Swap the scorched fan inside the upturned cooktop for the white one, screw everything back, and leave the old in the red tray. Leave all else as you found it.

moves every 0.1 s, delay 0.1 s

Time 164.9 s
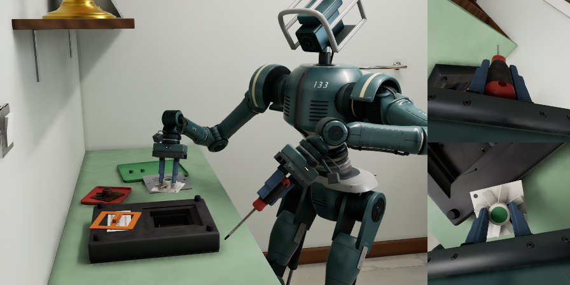C514 R462634641493594467402500522034e502614719 L530599512430571487447437444031e642569529

R510499443499484500500
R510499443499484500500
R510500445499485500500
R509504450499486500500
R508510457500488500500
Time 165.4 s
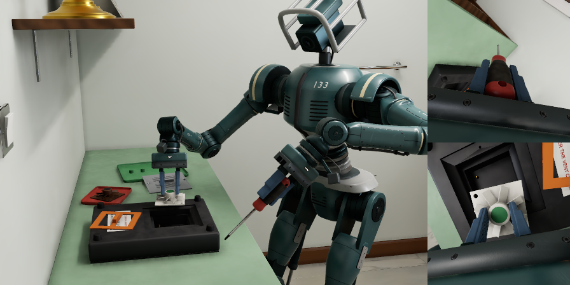C514 R467634614502594466400501496034e495613694 L530599512430571487447437444031e642569529

R505519470500492500500e504502476
R502525483499495501500e508507488
R501524494
R500517499
R500509500
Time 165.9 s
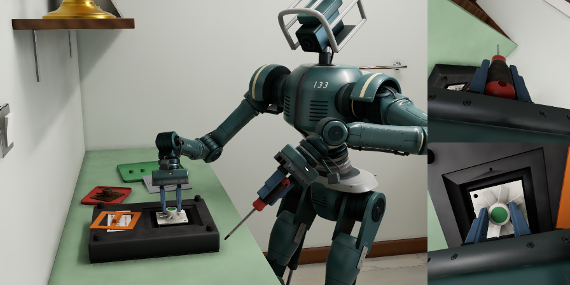C514 R469644600506594466402500482034e496614684 L530599513430570487447437444031e642569529

hold
hold
R500500500
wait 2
R500501500
R500503501
R500505501
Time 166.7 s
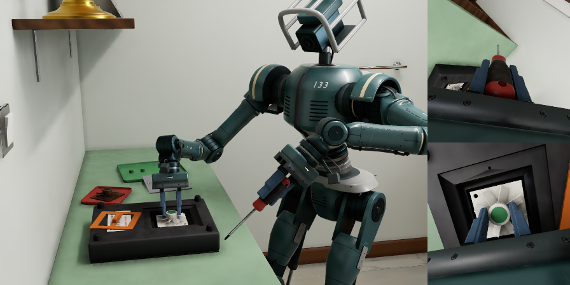C514 R469646600506594465402500482034e497615684 L530599512430570487447437444031e642569529

R500506501
R500506501
R500505501
R500505500500499500500
R500505500
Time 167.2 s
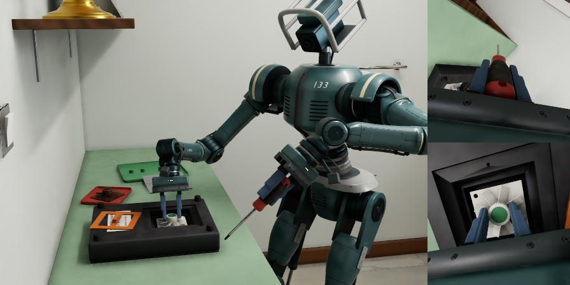C514 R469649600506594466402500482034e497615685 L530599512430570487447437444031e642569529

R500505500
R500506501
R500506501
R500506500
R500505500
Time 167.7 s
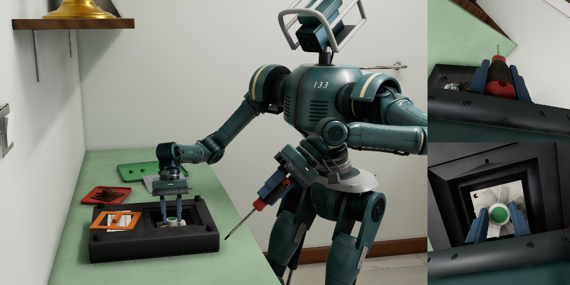C514 R469652601507594466402500481034e498616685 L530599512430570487447437444031e642569529

R500505500
R500505500
R500506500
R500508500
R501509501
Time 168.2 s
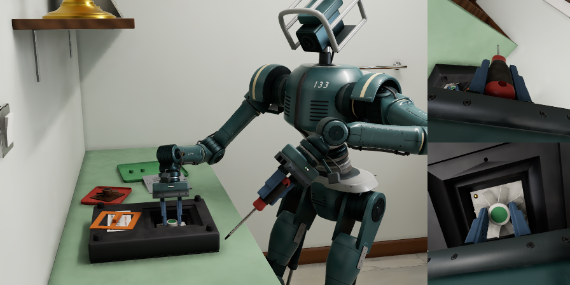C514 R469654600506594466402499481034e498616685 L531599513430570487447437444031e642569529

R501510502
R501512502
R501515502
R501517502
R502520502
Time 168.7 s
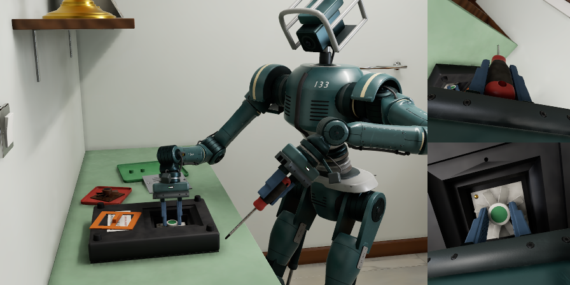C514 R469654600506593464402499481034e498617686 L531598513430570487447437444031e642569529

R502522502
R502524503
R502527503
R503529503
R498501499500500500500
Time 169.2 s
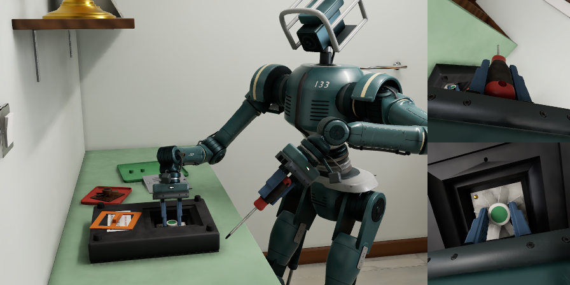C514 R469655600506593463402499481034e499617686 L531598513430570487447437444031e642569529

hold
hold
hold
L500500500
hold
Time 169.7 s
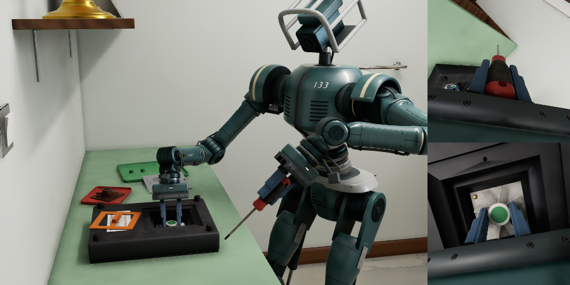C514 R469655600506593463402499482034e498617686 L530598513430570487447437444031e642569529

R500504500
R502513501
R503520502
R503521502
hold
R503521502503500498500
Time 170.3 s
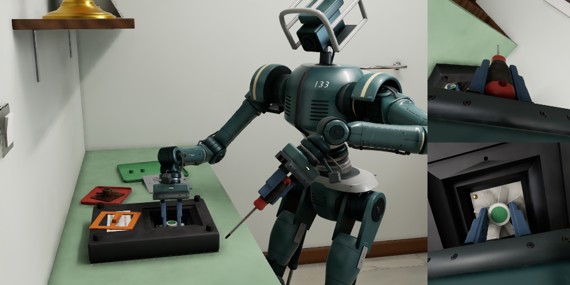C514 R469655600504592461402497482034e499617688 L531598513430570487447437444031e642569529

hold
hold
R503524502
R504527502
R504528502
hold
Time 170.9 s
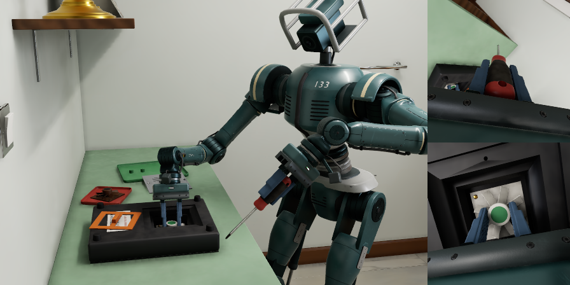C514 R469655600505592460402497482034e499617688 L531598513430570487447437444031e642569529

hold
hold
R504528502
R504529503
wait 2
R503516502
R502505501e502501496
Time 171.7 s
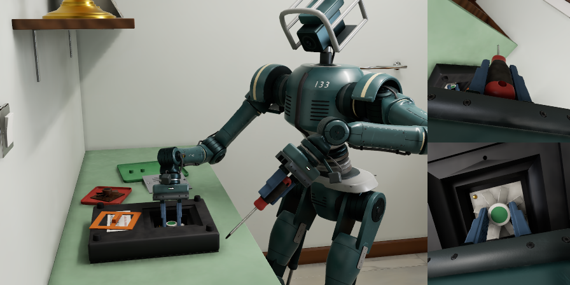C514 R469655600505592460402497482034e499617688 L531598513430570487447437444031e642569529

R502502501
hold
hold
hold
R501498501
R500495501
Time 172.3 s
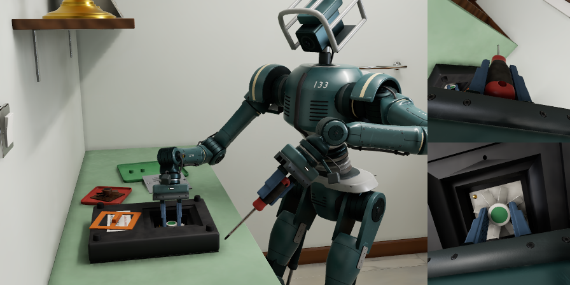C514 R469655600505592462402498482034e499617687 L530599512430570487447437444031e642569529

R500494500
hold
hold
R500498500
R500501500500500501512
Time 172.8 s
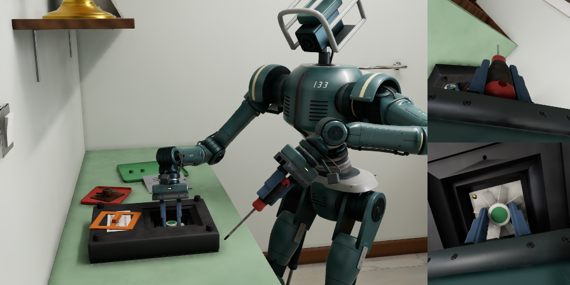C514 R469655600506593463402499481034e499617686 L530599512430571487447437444031e642569529

R500502500
hold
hold
hold
R499498501
R499492501
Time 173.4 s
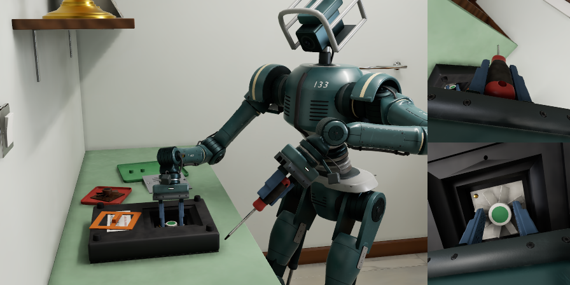C514 R469655600506593463402498481046e499617687 L530599513430570487447437444031e642569529

R500481500
R501472499
R501467500
R500466500
R499466500e493492493
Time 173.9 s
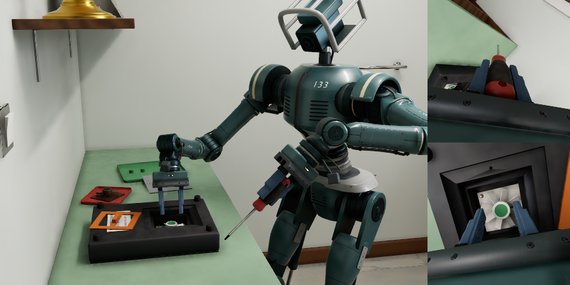C514 R469643600505593463402498481046e496614686 L530599512430570487447437444031e642569529

R496466499499501499490
R486472498496502499500
R474478497493504499500
R462487496490507499500
R454493495488508499500
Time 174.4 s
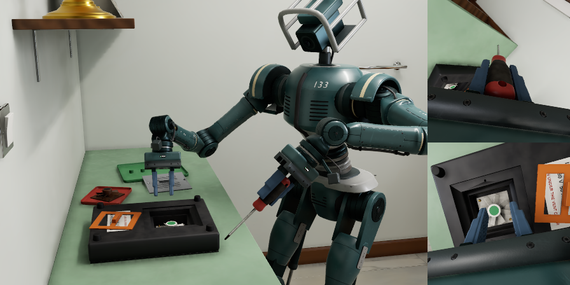C514 R461629599505590457401498486036e492609684 L530599513430570487447437444031e642569529

R449497495486509500500
R448497494486509500500e497495494
R450498495487509500500
R454498495488508500500
R466499497491506500500
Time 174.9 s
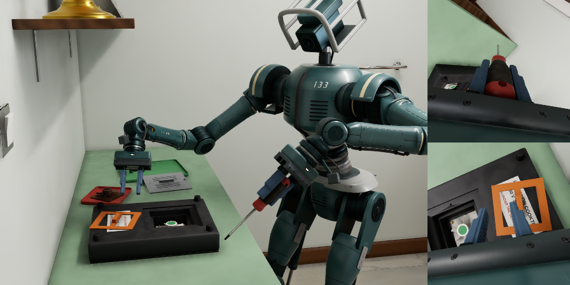C514 R436627597497578437400498502036e489606682 L530599512430570487447437444031e642569529

R481499497494504500500
R491500498
R496500499
hold
hold
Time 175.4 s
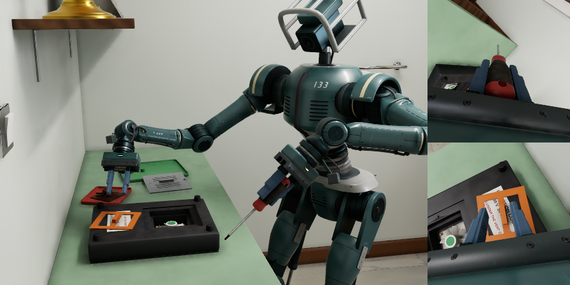C514 R428627596494573432400499507036e487603679 L530599512430570487447437444031e642569529

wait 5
R500507499
R500515498
R499525495501500499500
R498531494
R498531494501500499500
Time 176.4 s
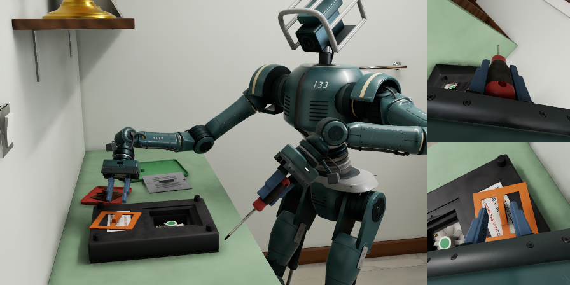C514 R428634595495574432400499507036e488604678 L530599513430570487447437444031e642569529

R499527495
R499518497
R500511498
hold
hold
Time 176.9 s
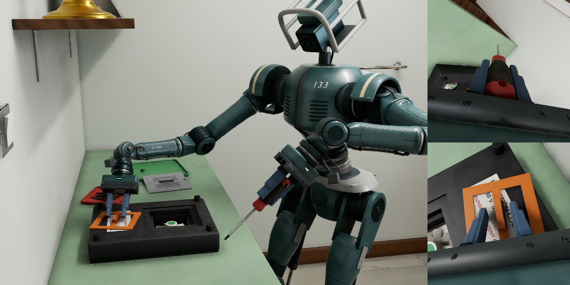C514 R427644593496574433400500507036e489604675 L530599513430570487447437444031e642569529

R500500500
R500501500500500500464
hold
R500500500
hold
hold
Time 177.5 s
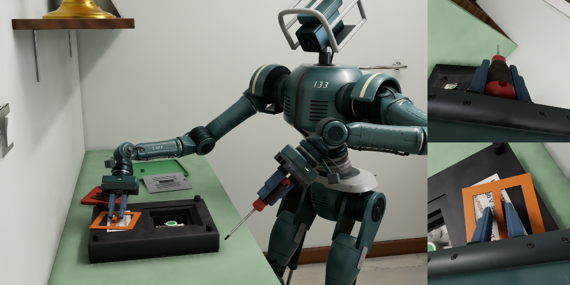C514 R427645593495574433400500507022e489604674 L530599512430570487447437444031e642569529

hold
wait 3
R500496500
R501491501
R504484501500499500500e501502502
R509481502500498500500
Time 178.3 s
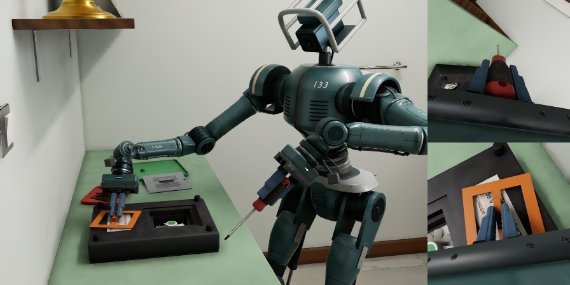C514 R427643593495574433400500507011e489604675 L530599512430570487447437444031e642569529

R519483503500497500500
R530487505500495500500
R541493507500493500500
R548497509500491500500
R550500509500491500500
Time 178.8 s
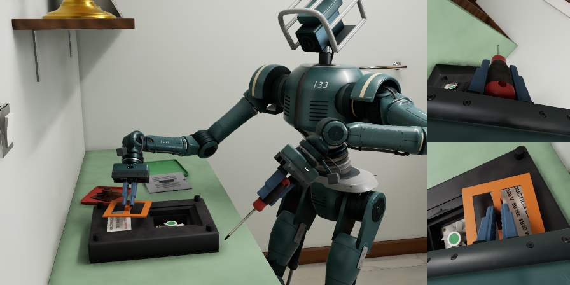C514 R439636595500574433400499500011e492610682 L530599513430570487447437444031e642569529

R548501509500491499500e516518520
R545504508500492499500e517516517
R541507508500492499500e516514516
R532512506500494500500
R522516504500496500500
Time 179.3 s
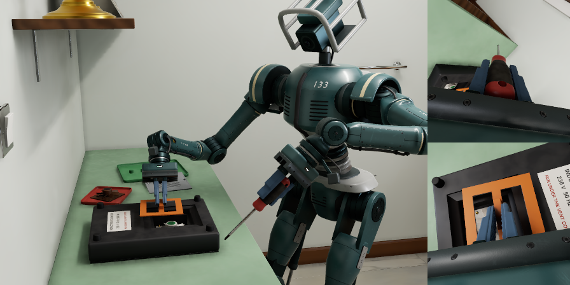C514 R463637599510574433401500485011e501619693 L530599512430570487447437444031e642569529

R511515502
R503511501
R500506500
hold
R500501500
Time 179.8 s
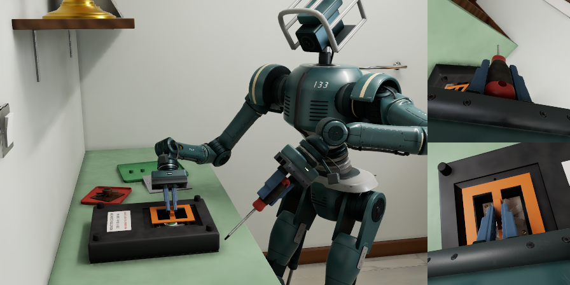C514 R469643600512574434402500482011e504621696 L530599513430570487447437444031e642569529

hold
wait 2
R499501500500499501500
R497502501501499503500
R496503501502500503500
R498504501502500503500
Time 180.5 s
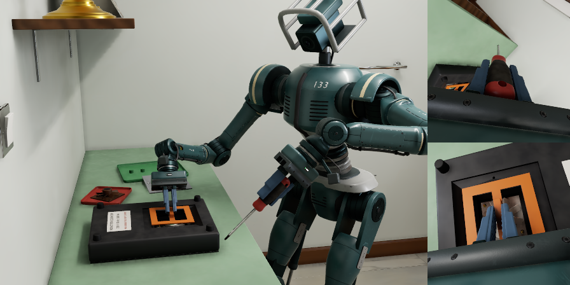C514 R468644601511575434402497481011e504621696 L530599512430570487447437444031e642569529

R501504499
R504502498
R504501497
R503501498
R501502499
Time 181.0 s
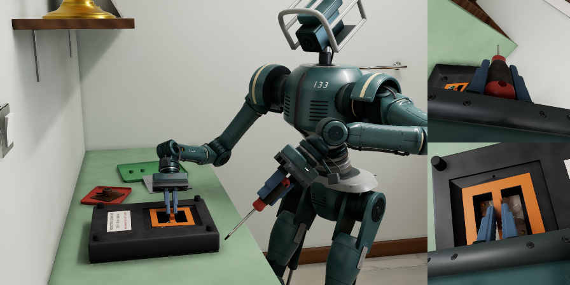C514 R469645600509576436402496481011e504622696 L530599513430570487447437444031e642569529

R501504499499500498500
R500506500498500497500
R500506500498500497500
R499505500498500497500
R499505500
